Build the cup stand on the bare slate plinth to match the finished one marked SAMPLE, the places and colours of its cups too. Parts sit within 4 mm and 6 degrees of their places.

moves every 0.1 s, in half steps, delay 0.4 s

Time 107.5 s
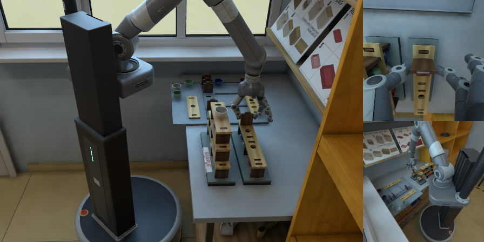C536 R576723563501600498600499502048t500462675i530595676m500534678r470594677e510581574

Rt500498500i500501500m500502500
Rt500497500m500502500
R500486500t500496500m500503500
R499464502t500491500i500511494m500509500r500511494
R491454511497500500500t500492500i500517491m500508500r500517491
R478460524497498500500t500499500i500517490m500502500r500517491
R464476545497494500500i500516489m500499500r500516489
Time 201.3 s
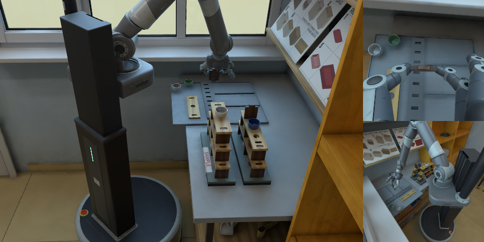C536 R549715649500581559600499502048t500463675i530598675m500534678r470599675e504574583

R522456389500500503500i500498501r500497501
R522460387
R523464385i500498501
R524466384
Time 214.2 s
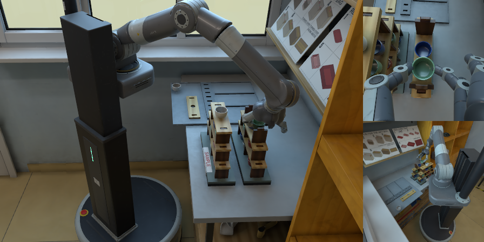C536 R578705517498582558600501502040t500466676i530595676m500530678r470594677e509603531

hold
R499500502
R497504500500502500500
R494508501
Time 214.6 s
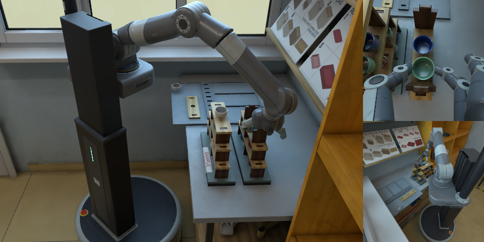C536 R578709517499582557600500502040t500466676i530595676m500530678r470594677e510605530

R497510500498502499500
R500510500
R500510500
R500510500
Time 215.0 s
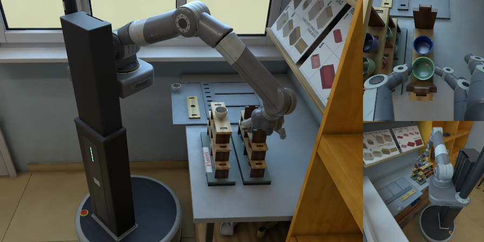C536 R577710518499582557600500501040t500466676i530595676m500530678r470594677e509605530

hold
hold
R499502502t500508498m500489497
R499500502t500503499m500496499
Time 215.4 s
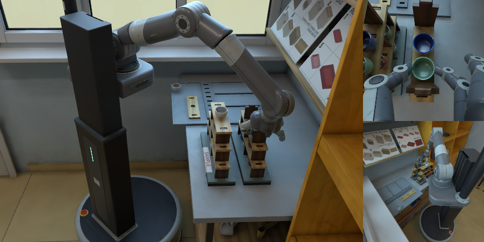C536 R577712517500582557600500501040t500466676i530595676m500529678r470594677e510605530

Rt500499500m500501500
Rt500498500m500502500
Rt500496500m500503500
R500496500500502500500t500495500m500503500
R497476503t500491500i500513493m500509500r500514493
R495454509498500499500t500493500i500517491r500517491
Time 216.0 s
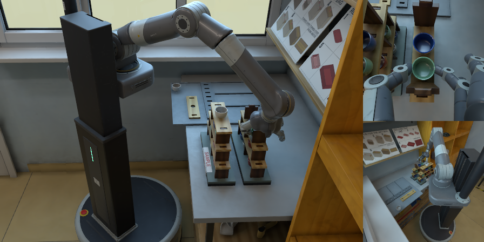C536 R577712518500582557600500501043t500465676i530595676m500532678r470594677e510605530

R488432524496498499500i500517490r500517490
R479420545494500501500t500500501i500516489m500501500r500516489
R468428569492500501500t500501500i500514490m500499500r500514489
R457444586486498502500r500511491
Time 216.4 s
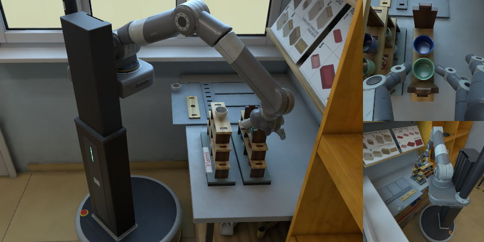C536 R577707518501583556600499500057t500459676i530604671m500539678r470604672e508601532

R450464601486498502500t500501500i500506495
R448484610484498500500r500503497
R447502611483498502500r500502499
R445512610483498502500
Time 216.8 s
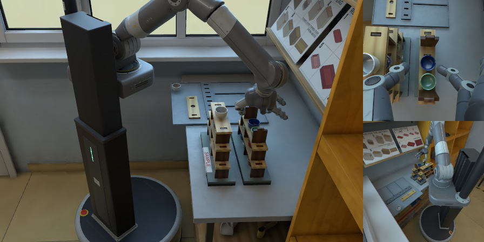C536 R570692532501587550600499500059t500458676i530622659m500540678r470621660e499581545

R445522610483498502500
R445528610484500500500
R448534610484500500500
R449538605484498500500
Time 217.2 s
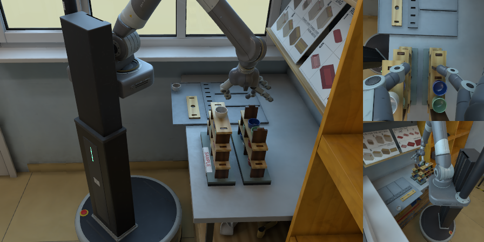C536 R558692557500592538600499501058t500459676i530624657m500540678r470625656e488566563

R450546604484498500500
R451554602484498500500
R452560598487498500500
R455566592487500500500
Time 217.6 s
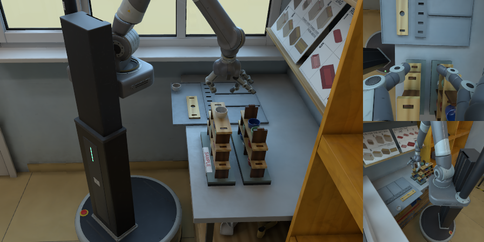C536 R546699581500596527600499501058t500459676i530624657m500540678r470625657e480560576

R457574589487500500500
R458580587487498500500
R462584582488498498500
R463586578488500498500
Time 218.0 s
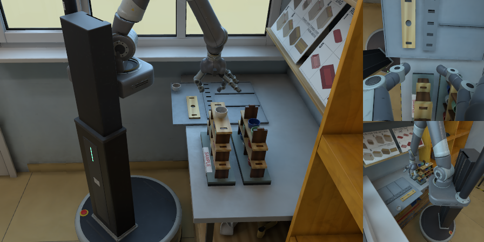C536 R535713602500599515600500502058t500459676i530624657m500539678r470625657e483561587

R465584569490500500500
R471576561491500498500
R476558545494500498500
R484540533496498499500
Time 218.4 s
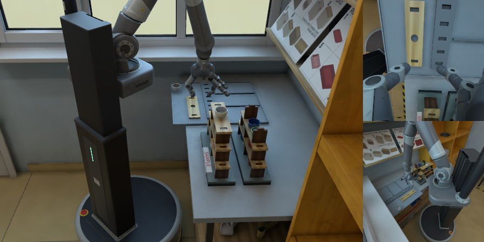C536 R526732620500600506600500502058t500459676i530624657m500539678r470625657e495570606

R492520517
hold
hold
hold
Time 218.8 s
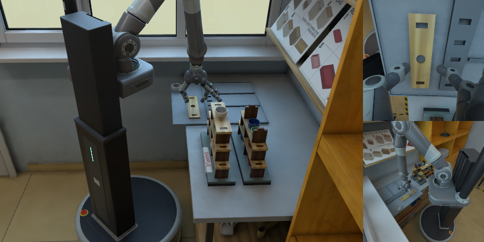C536 R521746631500600500600500503058t500459676i530624657m500539678r470625657e499580623

R498508499
R496518499
R497522497
R498520499
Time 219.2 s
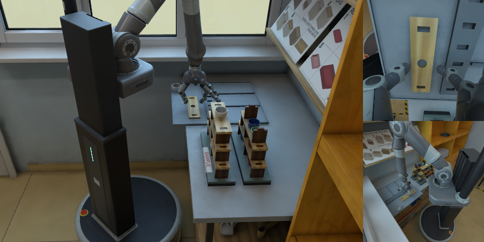C536 R520746631500600500600500503058t500459676i530624657m500539678r470625657e499581624

R498516499
R500510500
R500504500
hold
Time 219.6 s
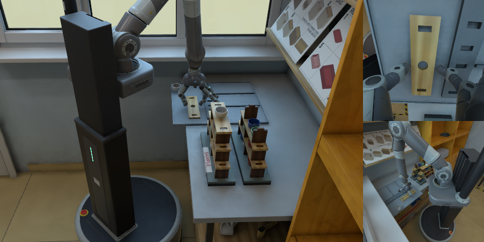C536 R520751631500600500600500503058t500459676i530624657m500539678r470625657e503584624

hold
Rt500504500m500496500
Rt500505500m500495500
Rt500505500
Rt500501500m500499500
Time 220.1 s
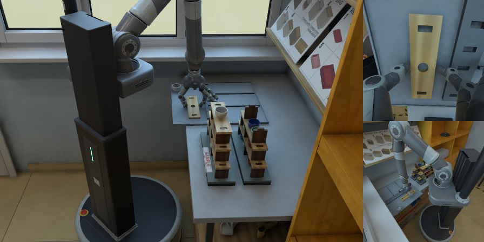C536 R520752631500600500600500503058t500459676i530624657m500539678r470625657e504585625

Rt500505499i500498502m500492498r500498501
Ri500496504r500497503
R500498500i500494505r500496504
Rt500505499i500497503m500493499r500495504
R500498500t500505499r500498502
R500498500t500505499i500499501r500499501
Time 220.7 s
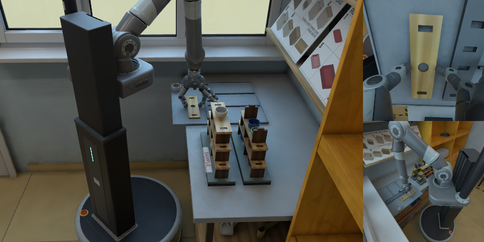C536 R520752631500600500600500503051t500462676i530623658m500535677r470623658e504585624

R500498500i500499500m500494499r500498501
R500498500t500505499i500500499m500494499r500499500
R500498500t500505499i500499500m500493499
R500496500t500505500i500497503m500493499r500497502
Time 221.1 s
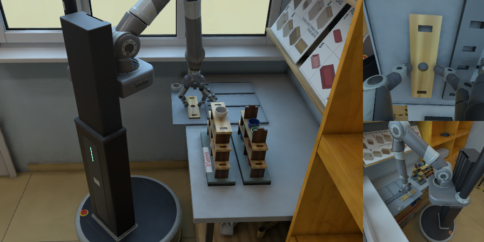C536 R520751631500600500600500503044t500465675i530620661m500532677r470620661e503585624

Rt500504500m500493499
R500498500t500504499i500495504m500493498
Rt500505499i500499500m500492498r500496503
Rt500506498i500502499m500491497
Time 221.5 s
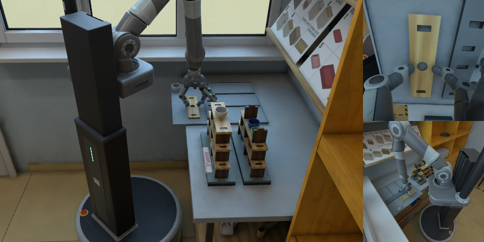C536 R520751631500600500600500503034t500469674i530619662m500527676r470618662e503584624

Rt500507498i500498501m500490497r500496503
R501496498t500508498i500495503m500489497
R505480491m500488496r500497502
R509460479t500509497i500496503m500487495
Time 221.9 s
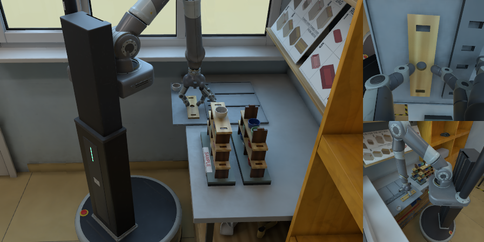C536 R520751631500600500600500503034t500469675i530615664m500526677r470614666e503584624

R514436463t500510497i500497502m500485495r500497502
R519418451t500511497i500497502m500484495
R525406443t500512496i500497502m500483494r500497502
R526400439i500498502m500482494
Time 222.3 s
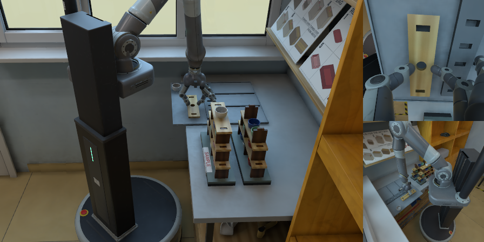C536 R521746629500600500600500503033t500469675i530611667m500526677r470610668e500580621

R529400436500502500500t500513496i500497502m500481493r500497501
R531402433t500514495m500480492r500497501
R532404428t500515495i500499500m500479492r500497501
R534408425i500498501m500477491r500498501
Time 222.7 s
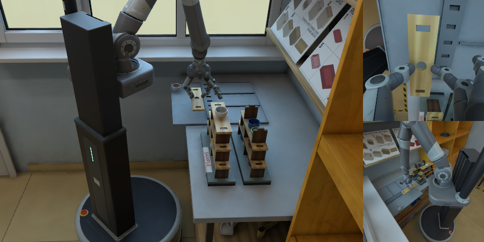C536 R526726617501600500600499503033t500469675i530608670m500526677r470608670e487566608

R537414419t500516495i500498501m500476491r500498502
R538418415
R541424410t500518494i500497502m500474490r500498502
R545432405i500497502m500473489r500497501
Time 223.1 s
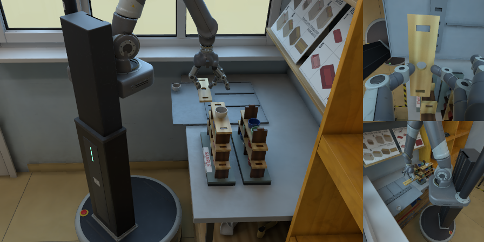C536 R533704601501600501600499503033t500469675i530605671m500526677r470604671e472557595

R547446400t500519493i500496502m500472488r500497501
R548460395499502502500
R551476392t500521493m500470487r500498501
R551492389t500521492i500498501m500469486r500498501
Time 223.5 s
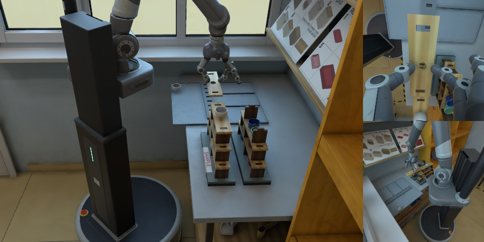C536 R542687582501600501600499503033t500469675i530602673m500526677r470602673e466554588

R551510389t500522492i500498501m500468486r500497502
R550522394t500523492i500497501m500467485r500497502
R546530401
R539534413i500497501r500497501e560536461
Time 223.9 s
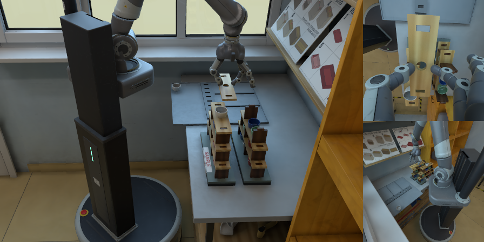C536 R553681557500600501600500502033t500469675i530599674m500526677r470599674e476557585

R529530436
R519522457
R511512480
hold
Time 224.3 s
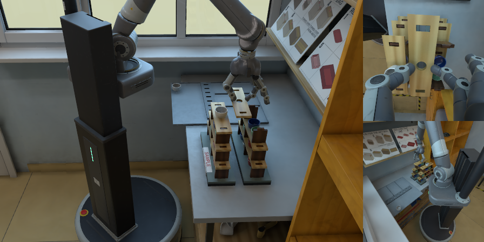C536 R563688535499600501600501502033t500470675i530596676m500526677r470596676e492566578

hold
R499498502
R503498500
R519502502
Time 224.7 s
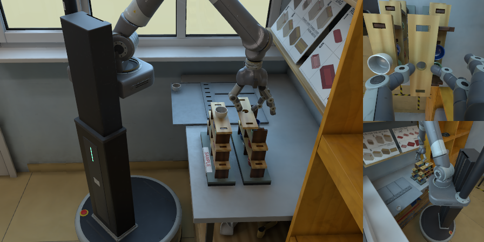C536 R566691529500600501600500502033t500470675i530595676m500526677r470594676e496569574

R533504503
R543506504497500500500
R544506502
R534508502
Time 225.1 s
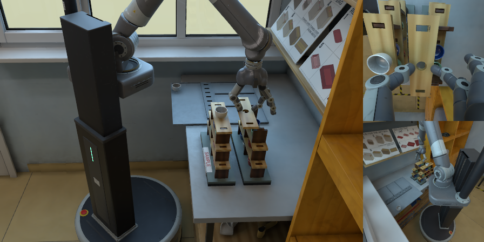C536 R568691529500600501600500502033t500470675i530595676m500526677r470594676e497569575

R520508501
R508506499
hold
hold
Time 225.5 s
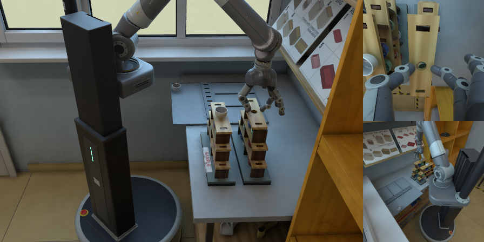C536 R577693530500600500600500502033t500470675i530595676m500526677r470594676e503574575

hold
hold
R497504500
R497508500
R500510500
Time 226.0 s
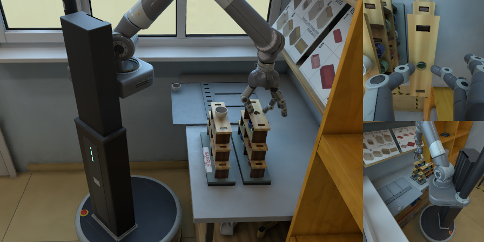C536 R578694530500600500600500502033t500470675i530595676m500526677r470594676e504575574

R502510501
R500510500
R500508500
R500504500
hold
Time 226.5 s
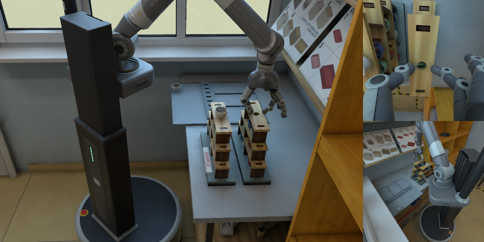C536 R578695530500600499600500502033t500470675i530595676m500526677r470594676e505576574

hold
Rt500521492i500501500m500469486r500502499
R500498500t500511496i500511494m500482493r500512494
Rt500497500i500520489m500503500r500520489
R499496502t500490501i500527482m500513501r500523486
R496484505500498500500t500488501i500520486m500515501r500519487
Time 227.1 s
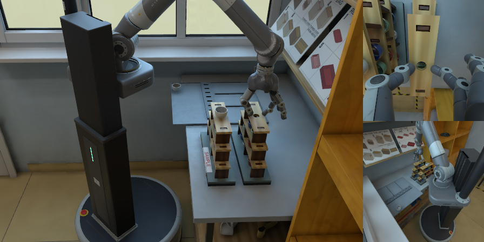C536 R578697530500600500600500502033t500470675i530595676m500526677r470595676e505576574

R493470512500494500500t500490501i500512491r500513490
R481466533500482500500t500495500m500505500
R469472555500468500500t500496500m500503500
R458482574500456500500
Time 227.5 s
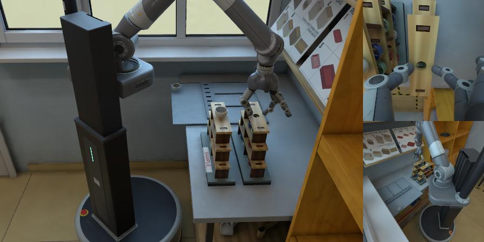C536 R577695530500600500600500502048t500463676i530620661m500535677r470618663e504575574

R453492588499450502500
R452502592499446502500
R450512594502446501500
R448520594502446501500
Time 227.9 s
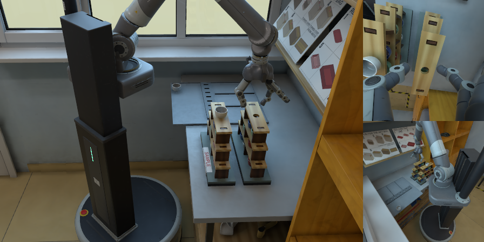C536 R571689542501600500597499525060t500457676i530625657m500541678r470624657e495567578

R449524592500446503500
R450528594500446503500
R450530594500446500500
R449532595500446500500
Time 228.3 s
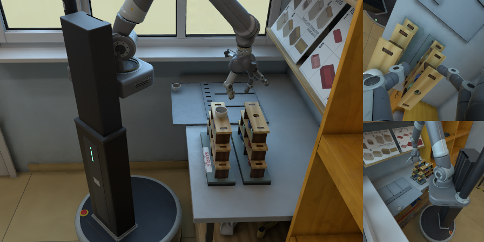C536 R560692562501600500578499563061t500457676i530625657m500541678r470624657e484561583

R449530592502446501500
R449530592502446501500
R450532594500446500500
R449532595500446500500
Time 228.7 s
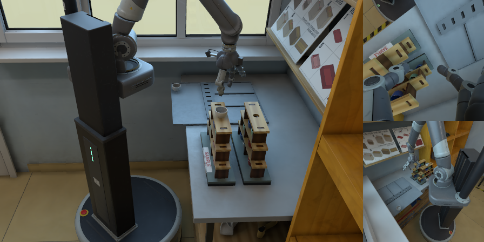C536 R548698584501600499544500590061t500456676i530625657m500541678r470624657e478559587

R448532594502446501500
R450534591502446501500
R452536592500446500500
R449538595500446500500
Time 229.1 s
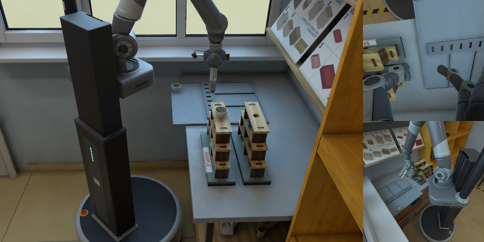C536 R537705605501600499503501600062t500456676i530625657m500541678r470624657e477558592

R449540595502446501500
R449544592502446501500
R450546591502446501500
R450548594502446501500
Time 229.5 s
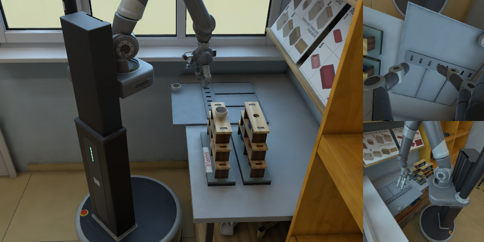C536 R526713625501600499461501592062t500456676i530625657m500541678r470624657e480560599

R450550594501446498500
R449554592501446498500
R450554591502448501500
R456550583502452501500
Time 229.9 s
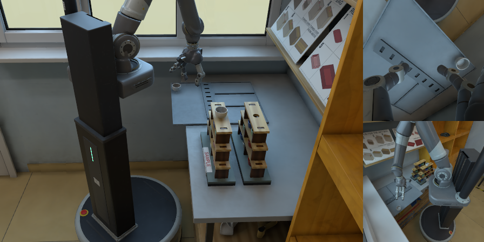C536 R514724646500600499426500568062t500456676i530625657m500541678r470624657e486567612

R462544572503456500500
R468534556503466500500
R477522538501478498500
R489510520501488498500
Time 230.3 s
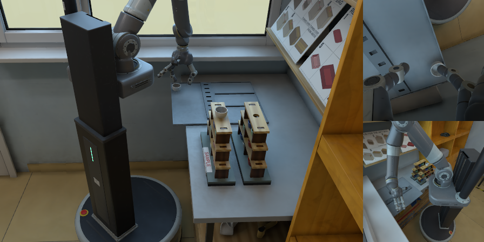C536 R504736666500600499406500533062t500456676i530625657m500541678r470624657e489576629

hold
R500500500
hold
R500502500
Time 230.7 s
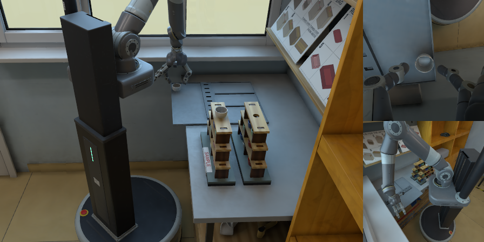C536 R498741675501600499401501514062t500456676i530625657m500541678r470624657e488582637

R500512497
R500524497500500503500t500504500m500496500
R500528500t500505500
R500528500m500496500
